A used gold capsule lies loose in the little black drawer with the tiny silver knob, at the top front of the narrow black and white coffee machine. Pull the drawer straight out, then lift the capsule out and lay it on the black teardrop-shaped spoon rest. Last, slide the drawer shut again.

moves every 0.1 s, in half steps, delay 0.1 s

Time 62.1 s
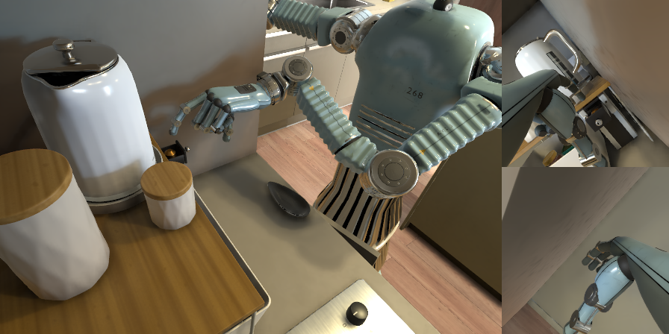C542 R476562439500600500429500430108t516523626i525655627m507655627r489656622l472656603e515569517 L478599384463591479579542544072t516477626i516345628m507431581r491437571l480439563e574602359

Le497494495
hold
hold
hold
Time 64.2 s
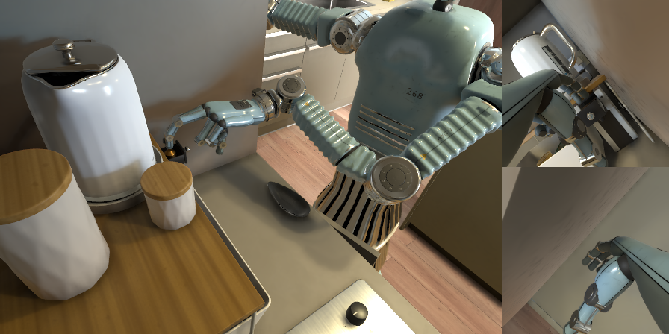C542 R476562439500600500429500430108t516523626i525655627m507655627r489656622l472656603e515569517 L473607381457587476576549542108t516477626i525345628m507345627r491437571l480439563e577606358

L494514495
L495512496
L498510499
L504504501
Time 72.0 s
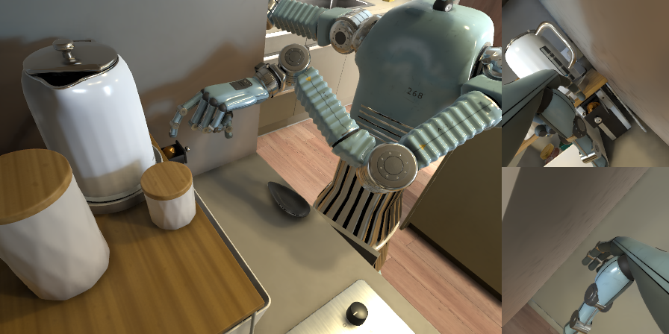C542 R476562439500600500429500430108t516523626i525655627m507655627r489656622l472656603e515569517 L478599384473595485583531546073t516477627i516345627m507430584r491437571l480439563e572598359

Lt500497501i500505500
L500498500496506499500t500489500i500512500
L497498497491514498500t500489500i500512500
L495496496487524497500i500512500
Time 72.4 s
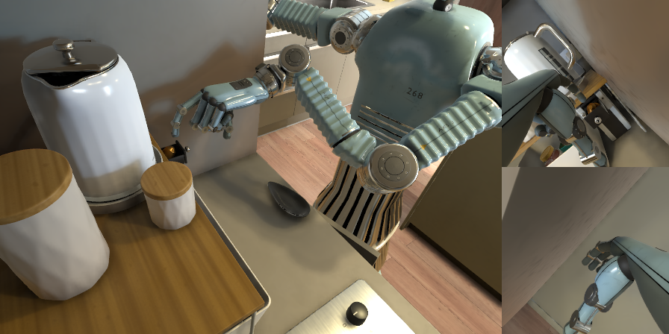C542 R476562439500600500429500430108t516523626i525655627m507655627r489656622l472656603e515569517 L478599384473595484585531543061t516470627i516353627m507431582r491437571l480439563e572598359

L495496496484530497500t500489500i500512500
L494496495483532496500t500491501i500512500
L494496495483532496500i500512500
L494494495483532496500t500494499i500512500
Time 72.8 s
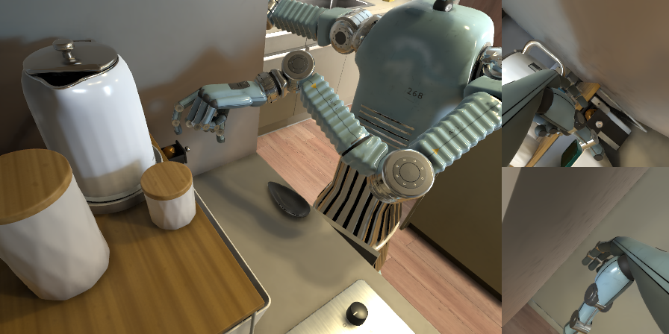C542 R476562439500600500429500430108t516523626i525655627m507655627r489656622l472656603e515569517 L476598383471593477593533515042t516459628i516370627m507431582r491437571l480439563e576595350

L495496493484530497500t500493500i500512500e517476462
L495496493484530497500t500489500i500512500
L494496495483532496500t500489500i500512500
L494496495483532496500t500489499i500512500
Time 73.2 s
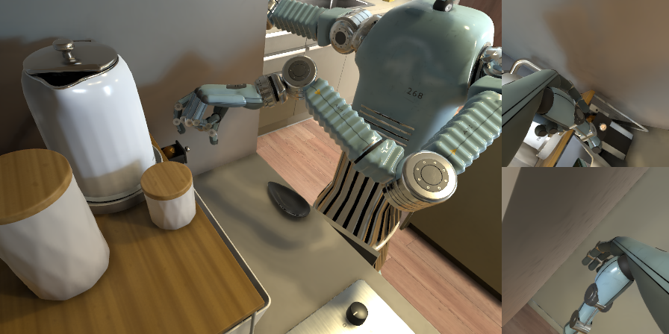C542 R476562439500600500429500430108t516523626i525655627m507655627r489656622l472656603e515569517 L475597382468591473595531492027t517451628i516383627m507431582r491437571l480439563e578591343

L494496495483532496500t499488499i500505500
L494496495483532496500t499488499i500505500
L494496495483532496500t499488499
L495498493483532496500t499489500
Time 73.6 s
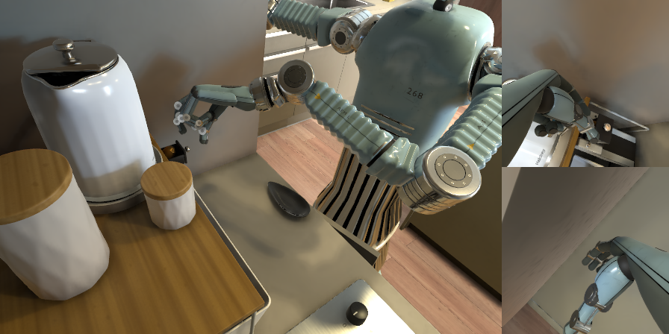C542 R476562439500600500429500430108t516523626i525655627m507655627r489656622l472656603e515569517 L473596381464588468591524466011t517439627i516392627m507430582r491437571l480439563e581584337

L497498495484532497500t499494502
L497496495484530497500t499499499i500504499m500502497r499500497l500500497
L495498493483530496500t498500501i500501500m500501500r499500500l501500500
L494498495483532496500t499498498
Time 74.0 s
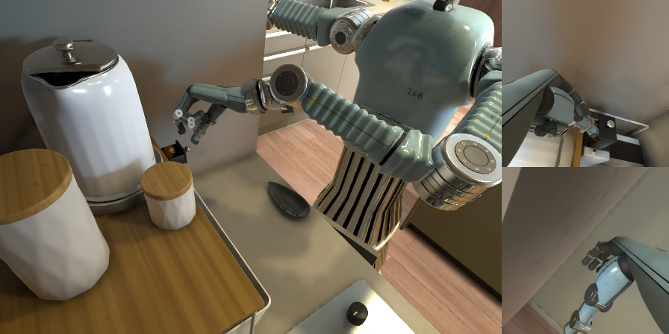C542 R476562439500600500429500430108t516523626i525655627m507655627r489656622l472656603e515569517 L471595379459584466580516442002t518432628i517395627m507431582r491437570l479439562e582575333

L495498496483532496500t499494497i500501500m500500498r500499500l501500500
L497498495483530496500t498499498i499500500m500499499r500500501l501500500
L497500495484528497500t498502499
L495498496488522498500i500499500r500500501
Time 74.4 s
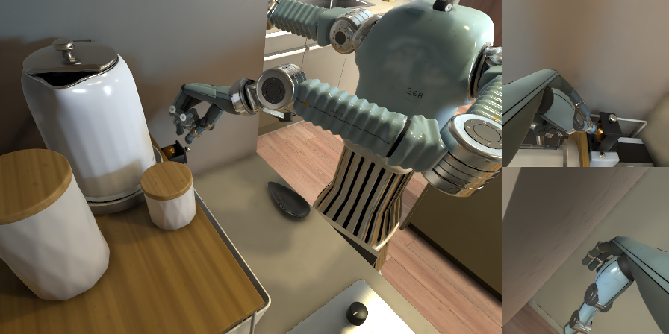C542 R476562439500600500429500430108t516523626i525655627m507655627r489656622l472656603e515569517 L470595378453581465565505424000t517427626i516394627m507431581r491437571l479439562e581566333

L493500496491514498500e489490509
L490502494496508499500e489494509
L486504491
L485508493500502500500
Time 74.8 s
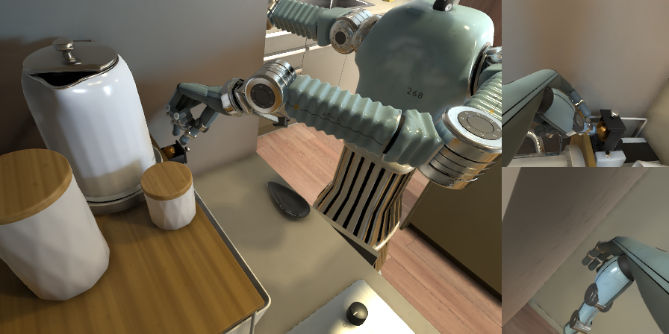C542 R476562439500600500429500430108t516523626i525655627m507655627r489656622l472656603e515569517 L467596377450580466557500418000t516428626i517393627m507431581r491437571l480439562e578565335

L485510493499504502500
L485510493
L485510493499502502500
L491506495
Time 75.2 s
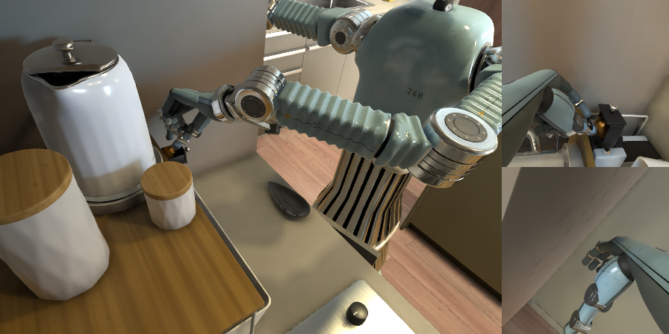C542 R476562439500600500429500430108t516523626i525655627m507655627r489656622l472656603e515569517 L463598375449579466555500417000t516429626i517393627m507431581r491437571l480439562e576567338

hold
hold
hold
hold
L498506499
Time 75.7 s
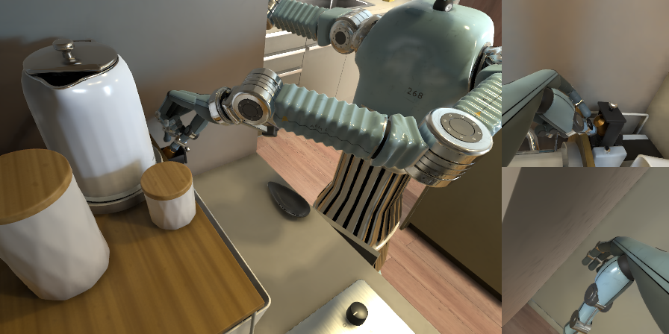C542 R476562439500600500429500430108t516523626i525655627m507655627r489656622l472656603e515569517 L463598375449579466555500417000t516429626i517393627m507431581r491437571l480439562e576567338

L495512496502502501500
L495514496
L497514497500500500500
L500510500
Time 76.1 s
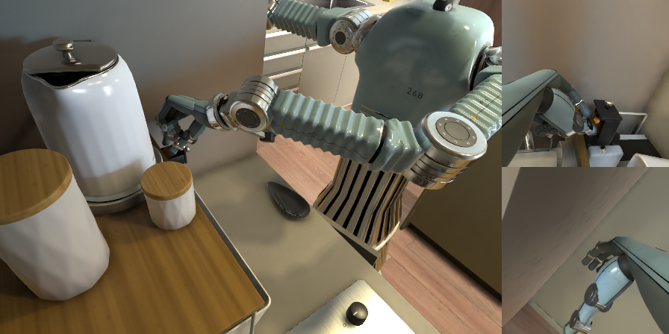C542 R476562439500600500429500430108t516523626i525655627m507655627r489656622l472656603e515569517 L462601375448579467554501416000t516429626i517393627m507431581r491437571l480439562e576569339

L502510501
L503508500
L501508498
Li500501500
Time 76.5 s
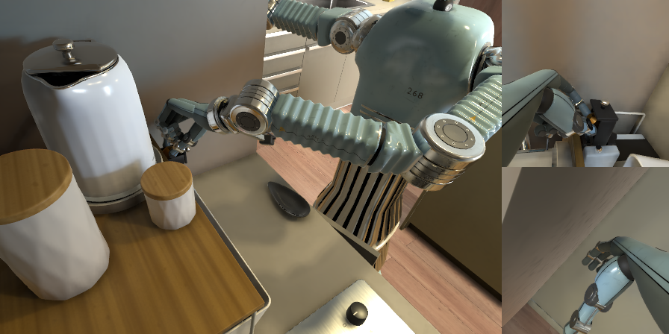C542 R476562439500600500429500430108t516523626i525655627m507655627r489656622l472656603e515569517 L462602375448579467555500416000t516429626i517393627m507431581r491437571l480439562e576570339

L500506500
Lt501496500
Lt501494499i500503500m500500499r500500499l500500499
Lt501492498i501506499m500501496r500500496l501500496
Lt501492498i501507499
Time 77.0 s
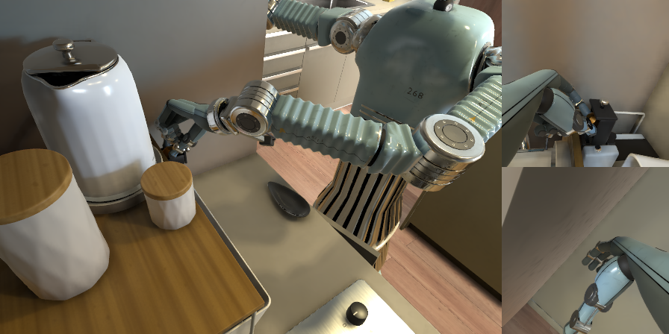C542 R476562439500600500429500430108t516523626i525655627m507655627r489656622l472656603e515569517 L462602374448579467555501416000t516428627i516393627m507431580r491437571l479439562e576571339

Lm500501496r500500496l501500496
Lm501501496r499500496l501500497
Lm501501496r499500496l501500497
Lm500501496r499500496l500500497
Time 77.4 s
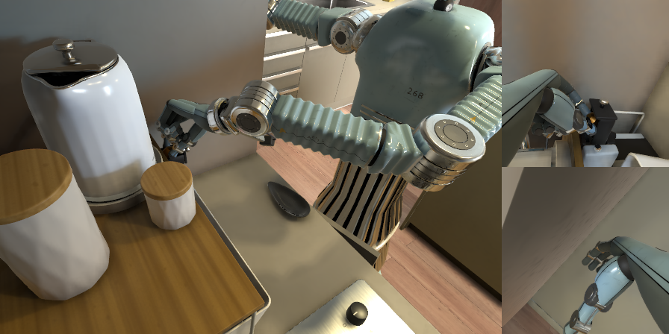C542 R476562439500600500429500430108t516523626i525655627m507655627r489656622l472656603e515569517 L462602374448579466555500416000t516427627i516393627m507431577r491438566l480439558e576571339

hold
Lm500501496r500500496l500500497
L502500501
L503494503m500500496r500499497l501499497
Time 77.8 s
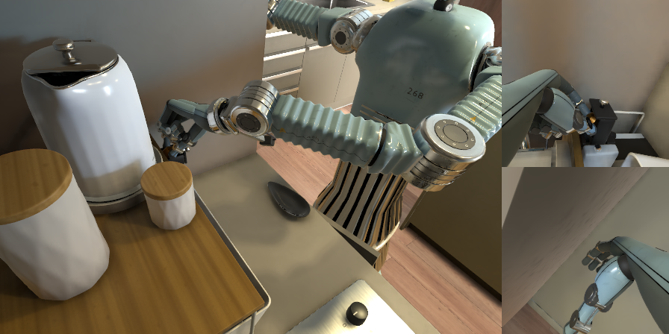C542 R476562439500600500429500430108t516523626i525655627m507655627r489656622l472656603e515569517 L462602374448579466555500416000t516427627i516393627m507431573r491438561l479439554e576570339

L505484507
L508474506i501505499m500500496r499498498l500499498
L510468506t500495498m500500496
L512466507r499498499
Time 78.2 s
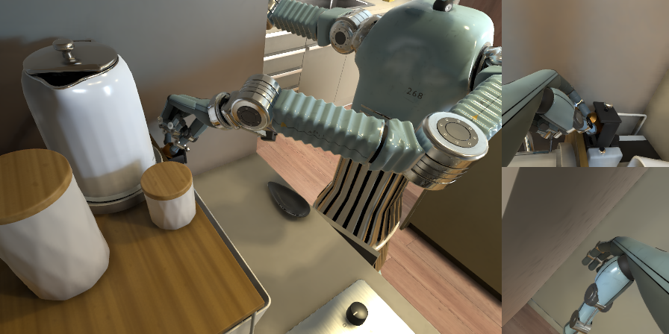C542 R476562439500600500429500430108t516523626i525655627m507655627r489656622l472656603e515569517 L463600376448579467554500416000t516427627i516393627m507431570r491437559l479438552e576569338

L514466509m501501498
L512470507
L507482504
hold
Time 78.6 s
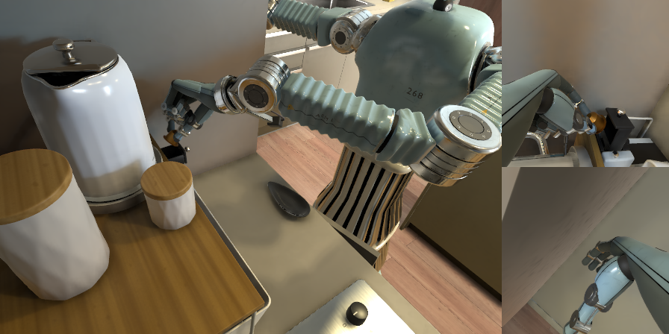C542 R476562439500600500429500430108t516523626i525655627m507655627r489656622l472656603e515569517 L466592377448579467555500416000t516427626i517393627m508431568r490436558l478437551e577564336

hold
R502500501 L524500509505498494500e513488488
L550498518510494488500
L573502522511492483500
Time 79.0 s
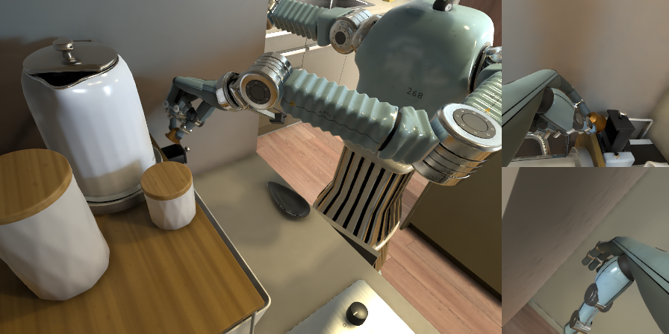C542 R476562439500600500429500430108t516523626i525655627m507655627r489656622l472656603e515569517 L469592379451581468556501417000t516427626i517393627m508431568r490436558l478437551e580562334

L587512524515490479500t500494498i501506499
L589528515519488477500i501507499m500501499
L588542504521490476500
L586552494521490476500r500499499e557520464
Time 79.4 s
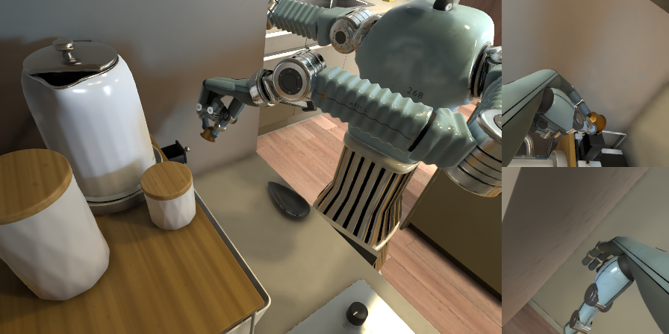C542 R476562439500600500429500430108t516523626i525655627m507655627r489656622l472656603e515569517 L488597383466591475562502422000t516427626i517393627m508431568r490436558l478437551e590563326

L583556489521490476500e560526466
R501498498 L581560487521490478500e561530471
L583558489521490478500
L583560489519490477500
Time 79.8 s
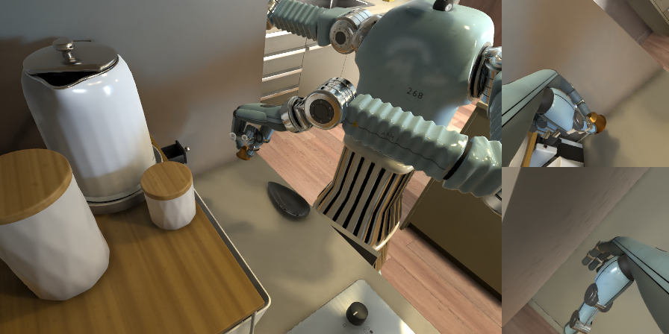C542 R476562439500600500429500430108t516523626i525655627m507655627r489656622l472656603e515569517 L504607381481597486568503427000t516427626i517393627m507431568r490435557l478437551e600567320

L581560487519490477500
L578562488519492477500
L574562489520492480500
L555562491513494485500
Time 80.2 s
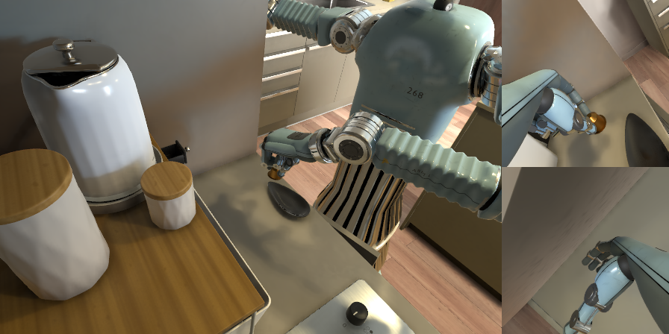C542 R476562439500600500429500430108t516523626i525655627m507655627r489656622l472656603e515569517 L523621379497600499574501432000t516427626i517393627m507431568r490435557l478437551e615574316

L534560494506496492500
L515554497
L506544500501500498500
L500526500
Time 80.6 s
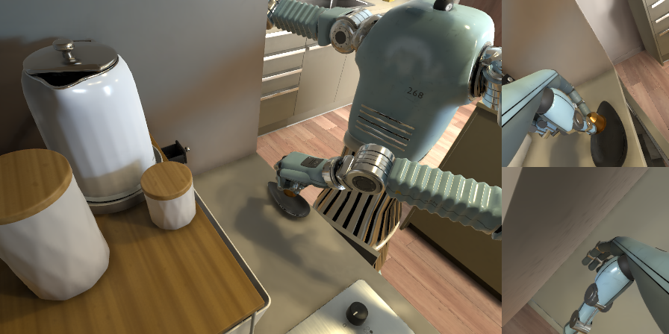C542 R476562439500600500429500430108t516523626i525655627m507655627r489656622l472656603e515569517 L532635378504600506576501435000t516427626i517393627m507431568r490435557l478437551e623583316

hold
hold
hold
hold
L503510500
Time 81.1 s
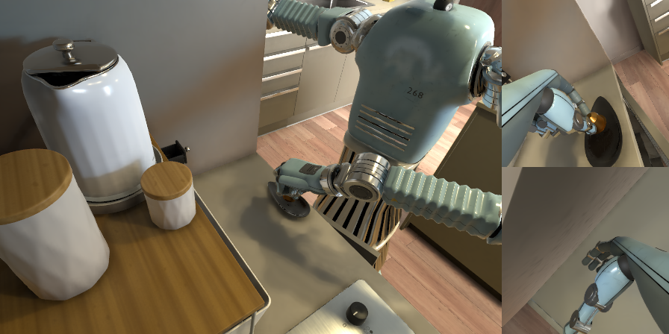C542 R476562439500600500429500430108t516523626i525655627m507655627r489656622l472656603e515569517 L531637378505600507576501435000t516427626i517393627m507431568r490435557l478437551e623584316

L506522500
L506524500e503504500
L504518498e500502500
L501512498
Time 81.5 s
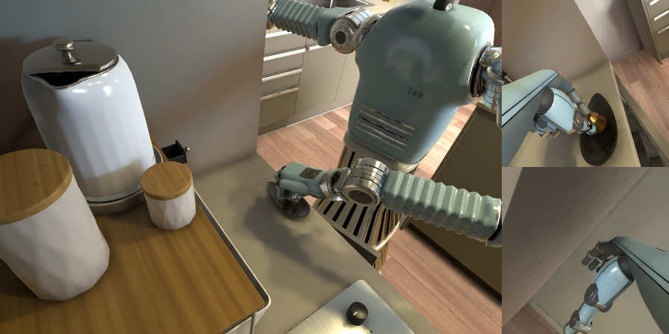C542 R476562439500600500429500430108t516523626i525655627m507655627r489656622l472656603e515569517 L532641378505600507576501435000t516427626i517393627m507431568r490435557l478437551e623585317

L500510500
L500506500
hold
hold
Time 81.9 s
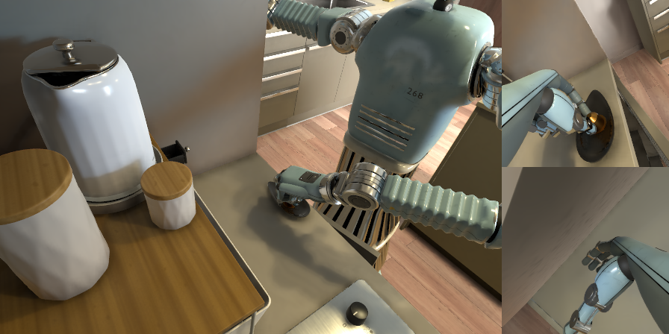C542 R476562439500600500429500430108t516523626i525655627m507655627r489656622l472656603e515569517 L532643378505600507576501435000t516427626i517393627m507431568r490435557l478437551e623586317

L502502501
Lt500495498i501505499m500500499
Lt500498500i500502500
L501502498t500501500i500499500m500501500
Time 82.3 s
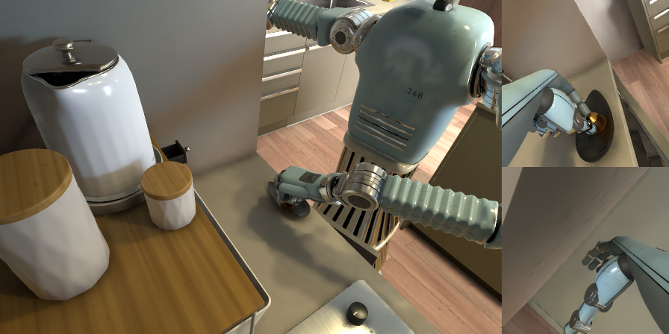C542 R476562439500600500429500430108t516523626i525655627m507655627r489656622l472656603e515569517 L532643378504600506576501435000t516427626i517393627m507431567r490435557l478437551e623586317

Lt500504500i500497500m500501500
Lt500504502i500495500
Lt500508500i500493500m500499504r500501506l501502504
Lt500505499i500496500m500499506r500501505l501501503
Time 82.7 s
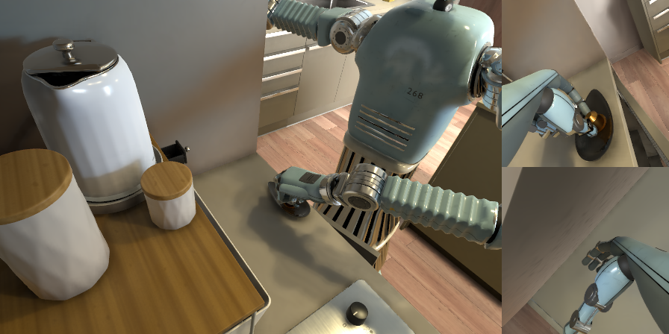C542 R476562439500600500429500430108t516523626i525655627m507655627r489656622l472656603e515569517 L532643378505600506576501435006t516432628i517387627m507431568r490435558l478438552e623586317

Lt500502499i500499500m500500505r500501509l501501507
Lt500501499m500499507l501500504
Lt500495498m500502505r500499505l501500502
Lt499497499m500502505r500500503l501500502
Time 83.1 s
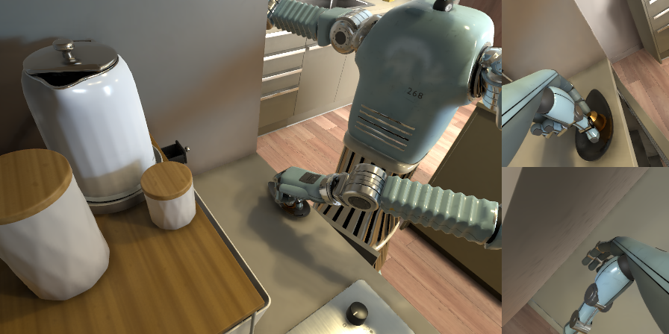C542 R476562439500600500429500430108t516523626i525655627m507655627r489656622l472656603e515569517 L532643378505600506576501435015t517438628i517386627m507428573r491437567l479439558e623586317

Lm500502504r500500503l501500502
hold
L500498500r500500502l501500502
L500492500r500500502l501500502
L500468500
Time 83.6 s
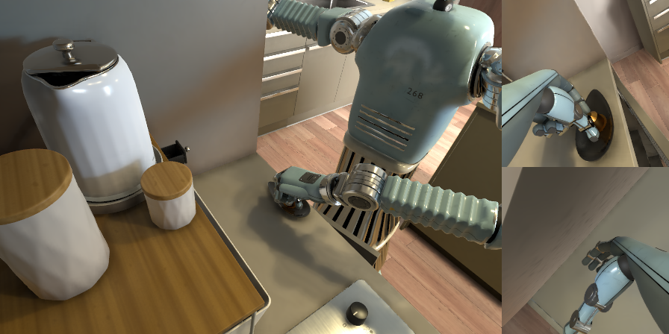C542 R476562439500600500429500430108t516523626i525655627m507655627r489656622l472656603e515569517 L532643378505600507576501435013t518437627i517386627m507428575r491437571l479439561e623586317

L497446500497500500500t499497499i500505500m500503506l501500502
L480436499492502506500
L459436496486506514500t499497499i500505500
L440444499479508519500t499495501i500505500
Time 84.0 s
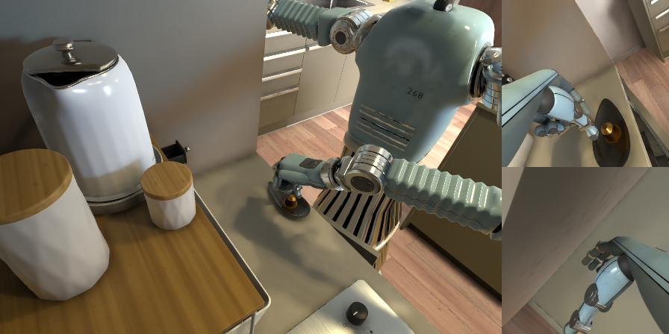C542 R476562439500600500429500430108t516523626i525655627m507655627r489656622l472656603e515569517 L528630378499600501575501433007t517435627i517391627m506431580r491436572l480439563e620579316

L432454500475508523500t499495501i500505500
L440466507475508526500t499496501i500505500
L450472510477508528500t498495499i500505500
L454476514476508529500i500505500
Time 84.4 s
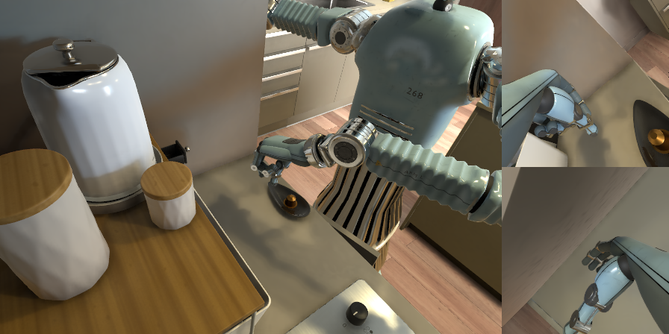C542 R476562439500600500429500430108t516523626i525655627m507655627r489656622l472656603e515569517 L513622378481597483570501429000t518428628i517395628m506432581r491436572l480439563e610576317

L455476517476508529500i500505500
L453476518476508529500i500505500
L455478517476506529500t498497499i500501499
L455480517477506528500t498497499i500502499m501498498r500500498l500500498
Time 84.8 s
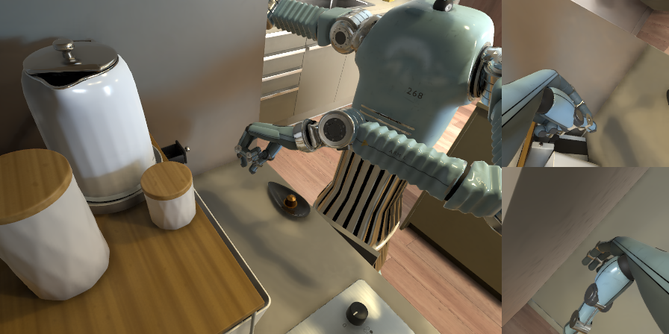C542 R476562439500600500429500430108t516523626i525655627m507655627r489656622l472656603e515569517 L503617381462587469566502425000t518424626i517397628m506433581r491436572l480439563e604576320

L455478517478508529500t498498500i500504500m501498501r500501500l501500500
L453478515478508529500t498501500i500503500m501498500r500500499l501500500
L454480514477508528500m501499497r499500497l501500498
L454480514476508529500m500501496r499501496l501500497
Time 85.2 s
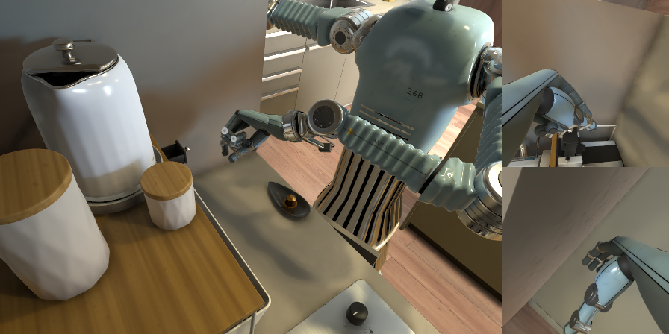C542 R476562439500600500429500430108t516523626i525655627m507655627r489656622l472656603e515569517 L491611384441569457560502420000t519422626i517398628m507432581r491437571l480439562e596580325

L454482514477508528500t497500500i500503499r500500496l501500497
L460486508482506521500m501501496r500500496l500500497
L463488500486504517500t498499500l500499497
L465492489t498500500i500500501m501498501r500500505l501500504
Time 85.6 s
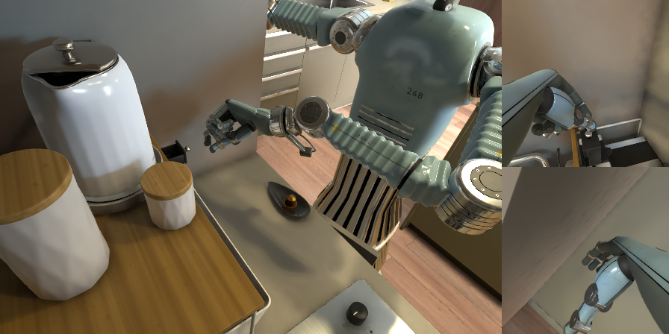C542 R476562439500600500429500430108t516523626i525655627m507655627r489656622l472656603e515569517 L482607385430553452557500418000t518423626i517399627m507433580r491437566l479439558e592582328

L469498481i500502500m500499499r500500504l501500503
L480500486m500500497r500499501l501500501
L494498495r499500497l500500497
Lm501501496r499500496
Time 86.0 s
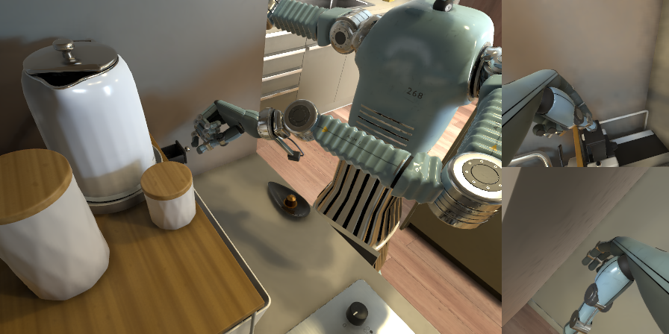C542 R476562439500600500429500430108t516523626i525655627m507655627r489656622l472656603e515569517 L476606383428550451556500417000t519423626i517399627m506432580r491437569l479439560e589581329

Lr499500497l501500498
L498500499t498498500m501498502r500499504l501500505
L492500494t498499500m500499501l501500504
L486500488t498499499i500502500m500499497r500500501l501500501
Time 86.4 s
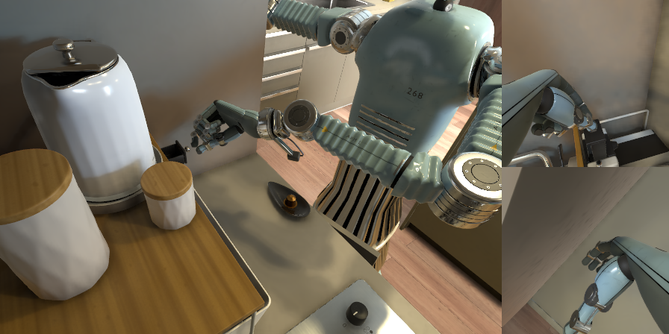C542 R476562439500600500429500430108t516523626i525655627m507655627r489656622l472656603e515569517 L475606382429550451556500417000t519423627i517400627m507431581r491437570l479439561e589580329

L480500486t498498499i500501500m500500501r500500501l501500501
L477500484m500500501r500500501
L474498481t497500500
L470498480t498499500
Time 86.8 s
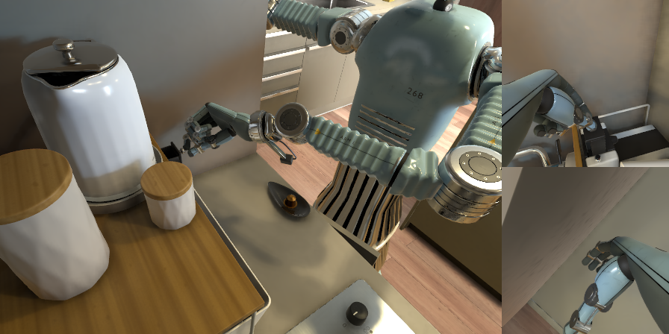C542 R476562439500600500429500430108t516523626i525655627m507655627r489656622l472656603e515569517 L471606379428550452556500417000t518422626i517400627m506431581r491437571l479439562e587578330

L470500480i501502501
L474500481m499500501
L482500485
L488500490i500502500
